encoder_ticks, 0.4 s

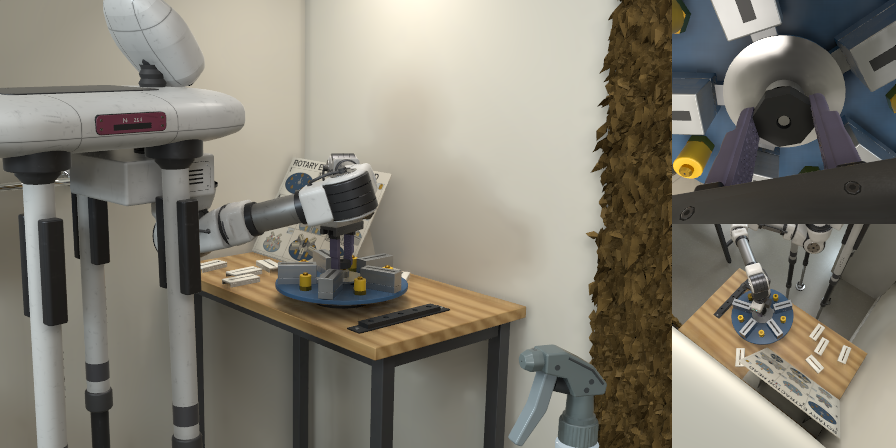R joints 69 106 -82 119 -73 89 -47, 649 -47 92, 1 0 -100, -99 -15 -1, 40. Torso joints 589. Base. Camera -824 -1472 595, 70 69 -20, 70 -71 1
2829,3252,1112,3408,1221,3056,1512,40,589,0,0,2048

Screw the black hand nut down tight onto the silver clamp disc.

2834,3294,1087,3409,1249,3016,2140,30,590,0,0,2048
